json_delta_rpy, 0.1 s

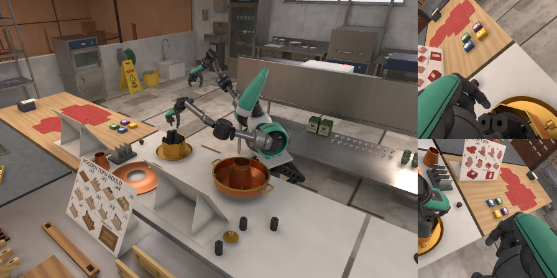R 449 -260 417, 1 0 -100, 97 -25 1, 28, tips 15 17 124, 15 77 125, 7 43 74, -10 40 66, -21 39 60. L 611 -171 183, 1 2 -100, -65 76 1, 25, tips 14 -19 124, 15 -73 126, 6 -44 65, -10 -42 58, -22 -41 52. Base. Camera 695 1482 981, -16 -86 -48, -98 19 0

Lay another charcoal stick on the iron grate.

{"right": {"grip": 0.30}, "left": {"position": {"x": 0.1, "y": -0.2, "z": 1.4}, "grip": 0.32, "middle": {"middle_x": 0.0, "middle_y": 0.0, "middle_z": 1.6}, "ring": {"ring_x": 0.0, "ring_y": 0.6, "ring_z": 1.8}, "little": {"little_x": -0.1, "little_y": 0.4, "little_z": 1.1}}}
